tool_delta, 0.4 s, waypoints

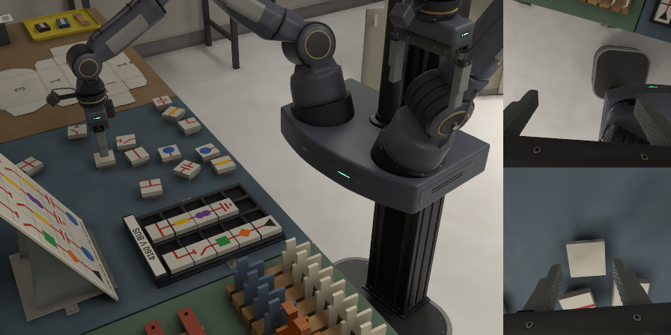R -398 792 1247, 0 100 0, -33 0 95, 57. L 261 455 862, 0 100 0, -60 0 80, 110. Base. Camera 850, -2 57 82, 100 4 0

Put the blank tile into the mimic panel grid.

R501500500500500501500 L500500500500500500500 B500500500
